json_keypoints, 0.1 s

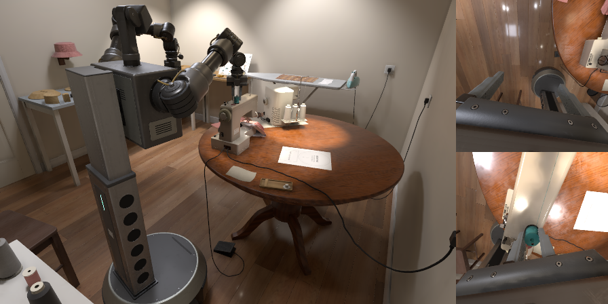R 622 -25 1059, 0 0 -100, 70 -71 0, 26. L 501 388 1113, 0 0 -100, 0 -100 0, 110. Base. Camera -447 -986 1448, 64 62 -45, 69 -72 0
{"right": {"points": [621.3, -24.4, 1179.2, 605.2, -8.1, 1059.2, 637.9, -41.0, 1059.3]}, "left": {"points": [500.7, 388.5, 1232.6, 500.7, 323.5, 1112.7, 500.6, 453.5, 1112.6]}, "base": [0.0, 0.0, 0.000]}

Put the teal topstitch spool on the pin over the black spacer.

{"right": {"points": [620.8, -25.0, 1179.0, 599.8, -3.6, 1059.0, 642.4, -46.4, 1059.1]}, "left": {"points": [500.7, 388.5, 1232.6, 500.7, 323.5, 1112.7, 500.7, 453.5, 1112.6]}}
